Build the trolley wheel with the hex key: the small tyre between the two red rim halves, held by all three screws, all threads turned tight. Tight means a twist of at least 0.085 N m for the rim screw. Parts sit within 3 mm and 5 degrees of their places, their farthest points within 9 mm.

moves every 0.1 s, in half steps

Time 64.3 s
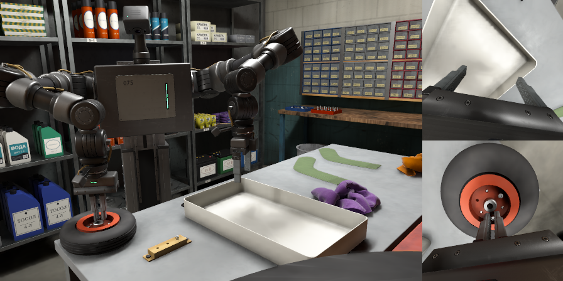C513 R420603463500600500401500489009e365508464 L523587500500600500535500594110e562486537

R500510500
R500506500498500500505
hold
hold
hold
hold
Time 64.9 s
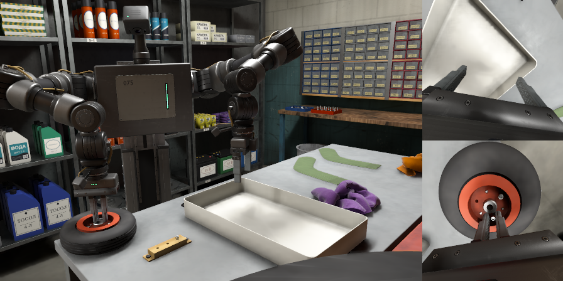C513 R420604463500600499401500489014e365509464 L523587500500600500535500594110e562486537

hold
R500494500
R500486500
R502472500500502500500
R504464498500504500504
R512466497502510500500
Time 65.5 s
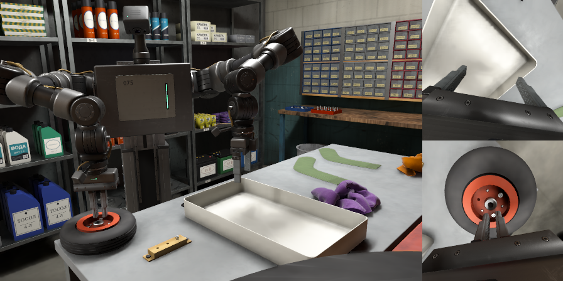C513 R420599463500600499400500491018e364506464 L523587500500600500535500594110e562486537

R521478494502516500500
R531490489500526500500e532490500
R542496486500532500500e540496498
R548498485500536500500e552486502
R550500485500538500500e558486504
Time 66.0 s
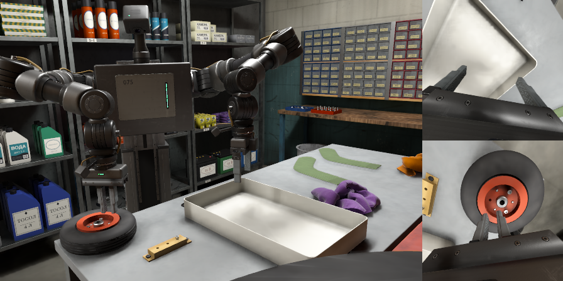C513 R429596460500600500401500513018e373503464 L523587500500600500535500594110e562486537

R552500482500540500500
R552498484500540500500
R552500484500540500500
R550500483500540500500
R550500483498540500500
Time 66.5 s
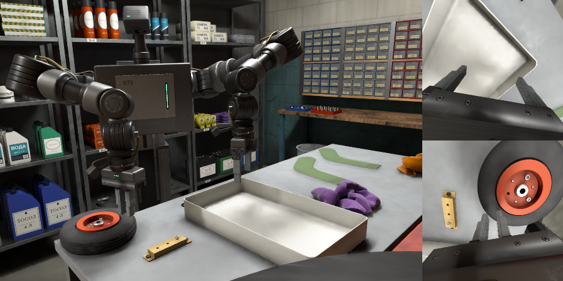C513 R442596456500600500412500547018e386504465 L523587500500600500535500594110e562486537

R552500484498540498500
R552500484500540498500e551506510
R552500484500540500500e559492516
R552498482500540500500e562494519
R552498484500540500500
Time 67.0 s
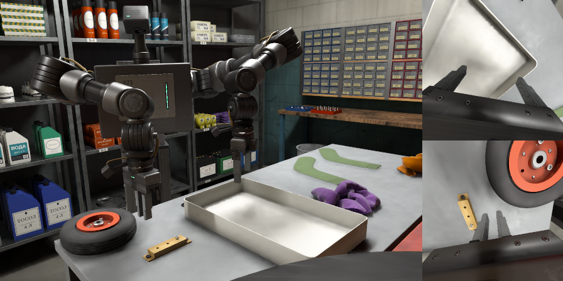C513 R455596451500600500434500575018e400505469 L523587500500600500535500594110e562486537

R550498481500540500500
R550502483498540500500
R550500483498540500500
R550500485500538500500
R544508487500534500500
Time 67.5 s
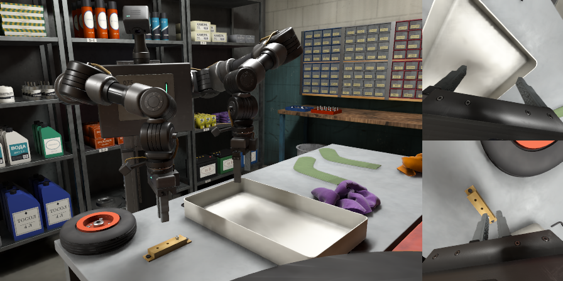C513 R468596447500600500464500593018e416509475 L523587500500600500535500594110e562486537

R536520488500528500500
R527532491498520500500
R517538494498514500500
R508532497
R502522498
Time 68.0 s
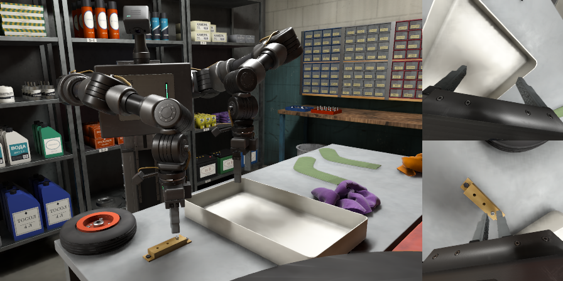C513 R474603445500600500480500598018e426518481 L523587500500600500535500594110e562486537

R500510498
R500504500500500498500
hold
hold
hold
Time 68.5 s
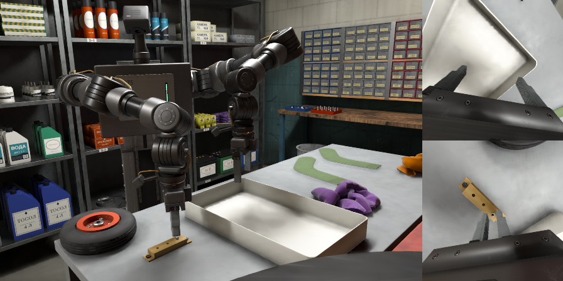C513 R474605445501600500480500598018e426519480 L523587500500600500535500594110e562486537

R500502500
R500508500500500502500
R500514500
R502516500
R502514500
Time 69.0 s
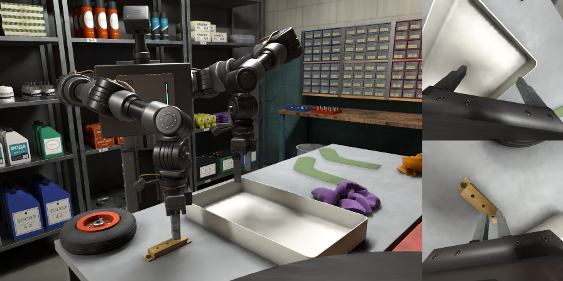C513 R475608445500600500480500598018e428521482 L523587500500600500535500594110e562486537

R500510500
hold
hold
R500500500500500500489
hold
hold
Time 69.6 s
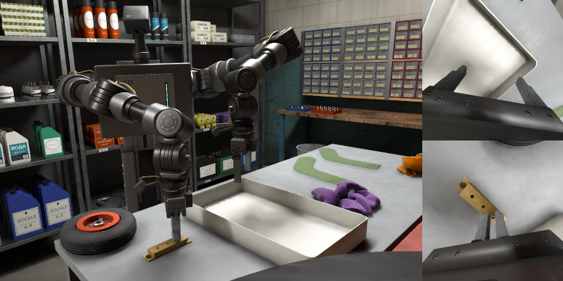C513 R475609445500600500480500598009e428522482 L523587500500600500535500594110e562486537

hold
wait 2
R500494502
R498486502
R496468502500502500500
R492452501500504500500
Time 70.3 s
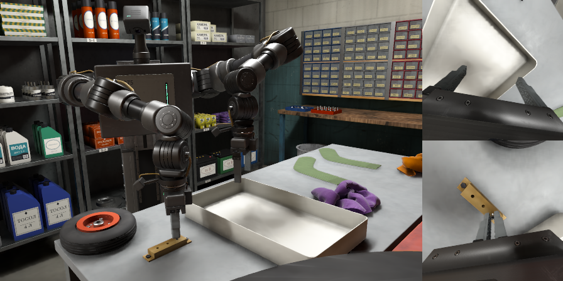C513 R474606445500600500481500598009e427519481 L523587500500600500535500594110e562486537

R479440504500508500500e459442471
R461442508500514500500e436438463
R438456511502522500500e412442456
R420472515502528500500e396458454
R404488518502534500500e386464457
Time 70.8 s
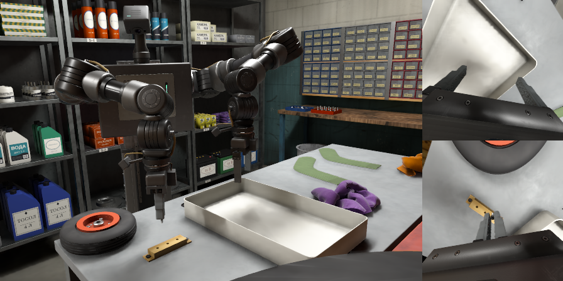C513 R463594447500600500496500600009e410506472 L523587500500600500535500594110e562486537

R395496519500536500500e383476463
R391500522500538500500e382484471
R395500523502538500500e390486480
R403500520502536500500e407480490
R418502517502530500500e420488493
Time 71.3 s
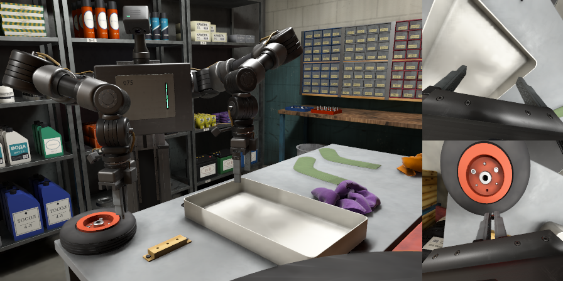C513 R436593452500600499528501596009e381501465 L523587500500600500535500594110e562486537

R436510513502522500500e440502495
R457516509502516500500
R475526503500510500500
R490528501
R498524502
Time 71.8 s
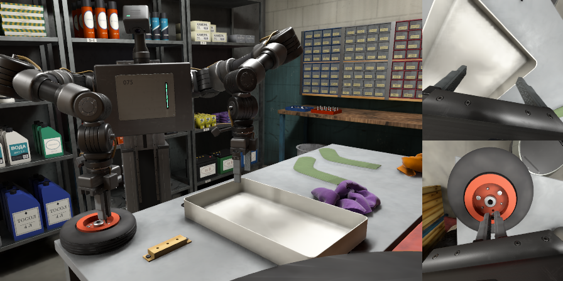C513 R426598454500600500540500591009e371503464 L523587500500600500535500594110e562486537

R500514500
hold
R500502500
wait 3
R500500500
R500502502
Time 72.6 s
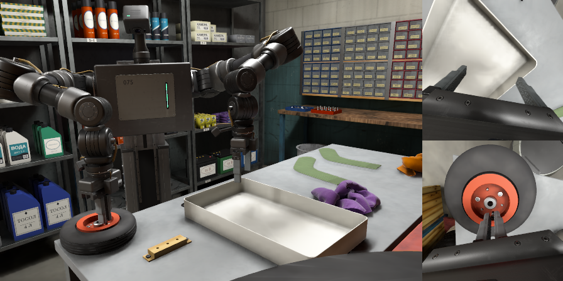C513 R426600454500600500540500592009e372505464 L523587500500600500535500594110e562486537

R500506502
R498508502
R498508500500500502500
R500506500
hold
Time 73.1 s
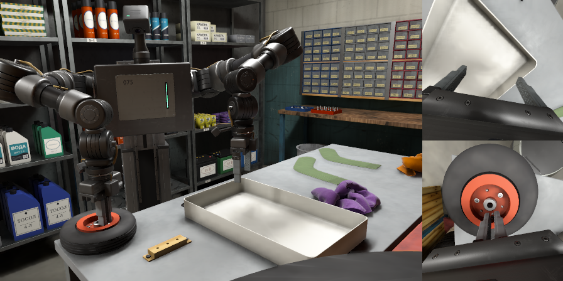C513 R426602454499600500540500592009e372506464 L523587500500600500535500594110e562486537

hold
hold
R498502500
R498504500
R500508500
R500510500
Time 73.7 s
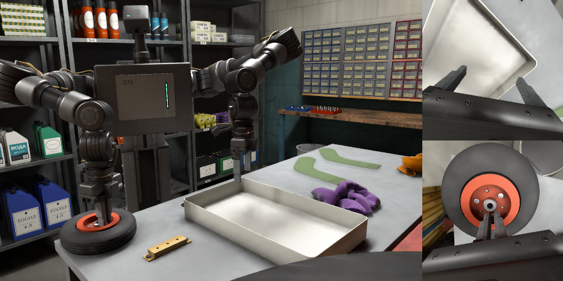C513 R426603454499600500540501592009e372506464 L523587500500600500535500594110e562486537

R500510500
R500506500500500500505
hold
R500500500
hold
hold
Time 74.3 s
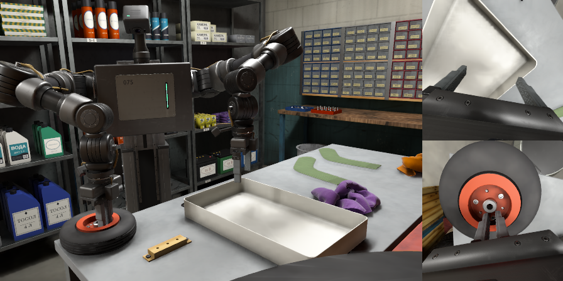C513 R426604454499600500540501592014e373508464 L523587500500600500535500594110e562486537

hold
R500494502 L498500502
R500486502 L496500504500496500460
R500470500500498500500 L491502505500492500460
R500460500500496500500 L485502506500486500460
R500456502500490500500 L477504512500480500460
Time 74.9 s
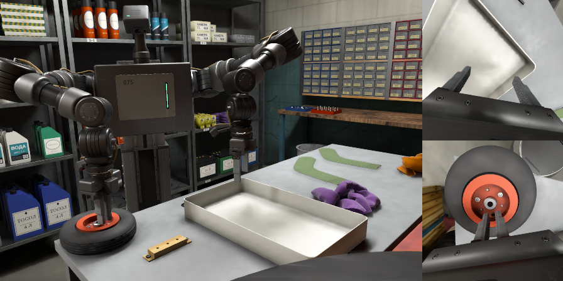C513 R426599454499600500539501592014e372504464 L522587501500600500530500595086e561486536

R500462502502484500500 L468506515500474500460
R500472502502476500500e497470506 L462508518500468500460
R500480504500472500500 L460508518500464500463
R499482506500466500500 L457508521500462500500
R497482506500462500500 L457508521500462500500
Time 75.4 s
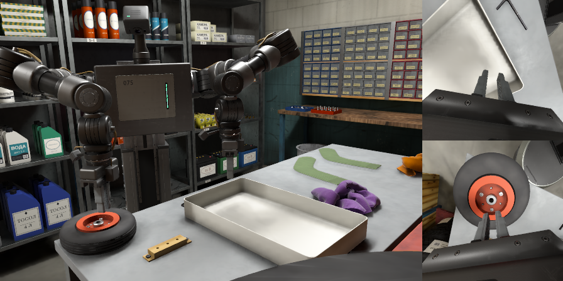C513 R426592455500600500519500598014e371498465 L512589506500600500502500600020e558488532

R498482504500460500500 L457508521500462500500
R498482504500462500500 L458508520500462500500
R500484504500466500500 L458508520500462500500e471500475
R500486504500468500500 L458510520500462500500
R500488502500474500500 L455508521500462500500
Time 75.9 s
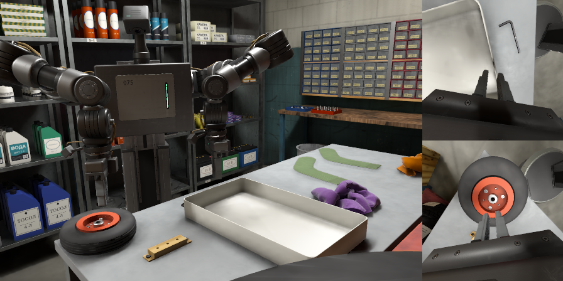C513 R426587456500600500486500599014e371494466 L501591511500600500469500595020e551489525

R498490502500480500500 L455508521500462500500
R500494502500488500500 L458508520500462500500
R500496502 L458510520500462500500
L458518520500462500500
L458526520500462502500
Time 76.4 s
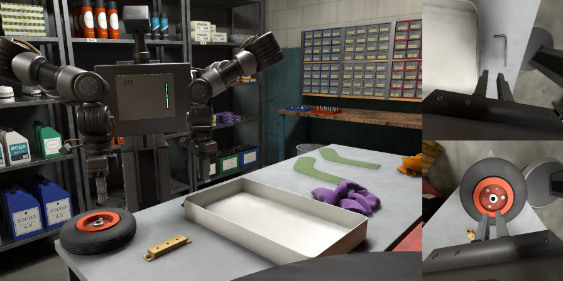C513 R425586457500600500477500597014e370492467 L490594516501600500439500579020e541491518

L460538518500464502500
L466544518500470500500e455536469
L474540513500476500500
L479528510500482500500
L487514507500488500500
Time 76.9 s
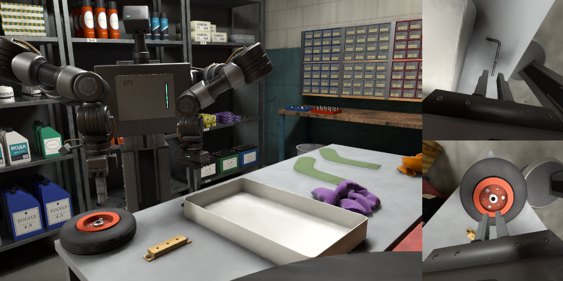C513 R425586456500600500477500597014e370492467 L482603520500600500421500562020e532500512

L494506503
hold
hold
hold
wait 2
L500506500
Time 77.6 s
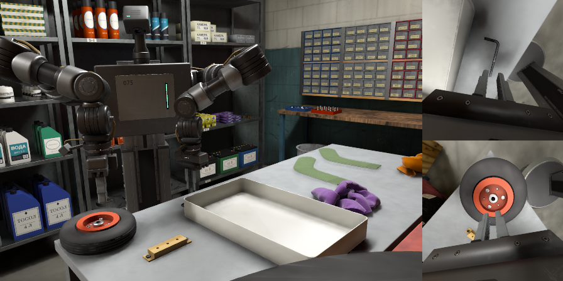C513 R425586456500600500477500597014e370492467 L481604520500600500420500560020e531500511

L500516498
L500528498
L500536498
L500538500
L500532500
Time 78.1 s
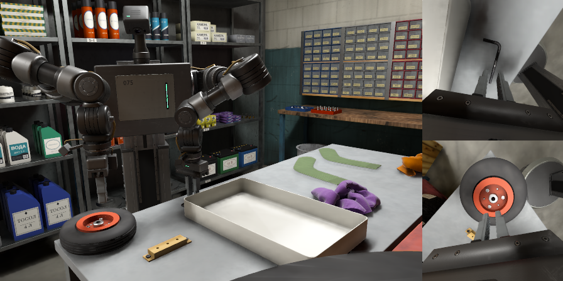C513 R425586456500600500477500597014e370492467 L481612520500600500420500560020e531507510

L500520500
L500510500
hold
hold
L500502500500498500480
hold
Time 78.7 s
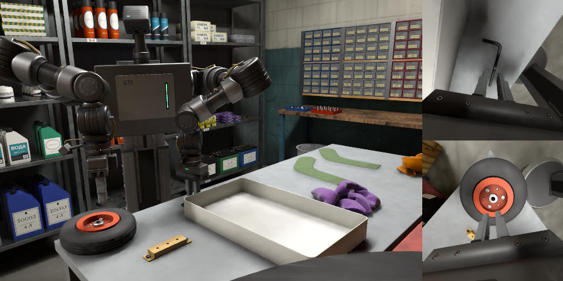C513 R425586456500600500477500597014e370492467 L481614519500600500420500560020e531510509

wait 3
L502502500
hold
hold
R500494500500498500500 L502496500
R502484500500496500504 L500486500
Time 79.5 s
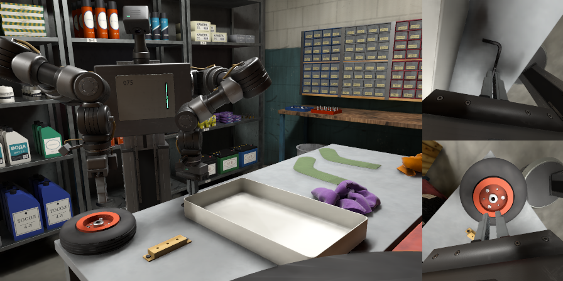C513 R425586457500600500476500597014e370492467 L481614520500600500420500559004e531510509

R506462503500490500500 L498466498498502502500
R508440505500484500500e500454514 L496444496495502506500
R511420509500476500500e502440520 L491422487491502509500e522428521
R513408511500470500500e505434525 L484414478486502515500e529424529
R517404512502464500500e507434529 L479422470480502520500
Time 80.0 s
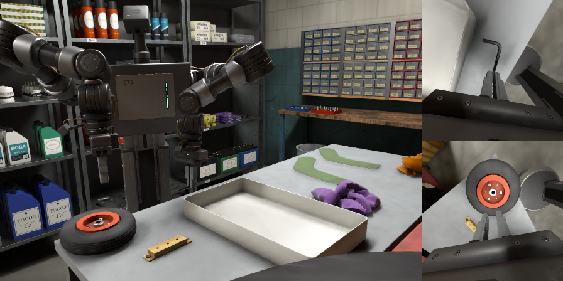C513 R427570458500600500461500592018e371481471 L480599517494600494420499561004e535497513

R519406510502460500500e512428536 L476436463475502525500
R521422510500460500500e518428538 L474458459473504527500
R519444512500460500500e519446532 L474474459473504527500
R517468512500460500500e516468520 L472484459471504527500
R517488510500460500500 L472486459471504527500
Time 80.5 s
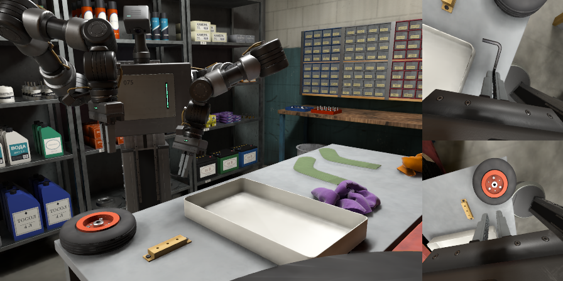C513 R432552461500600500431500573018e374466479 L473588507472592472423496564004e548497521

R517498510500460500500 L472486459471504527500
R519500512500460500500 L474488461471502527500
R519500514500460500500 L474486461471502527500
R519500512500460500500 L474484461471504527500
R519500512500460500500 L474482461471504527500
